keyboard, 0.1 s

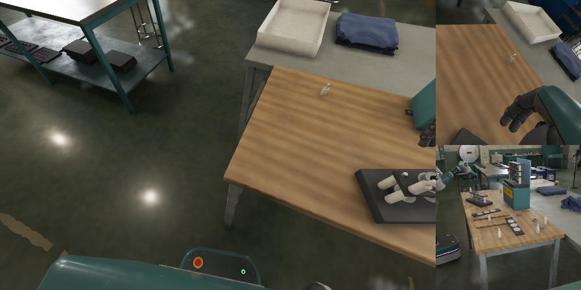R 431 312 190, 0 100 -2, -3 2 100, 34, tips 15 22 125, 23 71 126, 6 71 125, -10 40 62, -21 39 58. Base. Camera 502, 0 83 55, 100 0 0

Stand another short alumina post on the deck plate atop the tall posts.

> a2 f6 w23 e4 ring 0 0 1
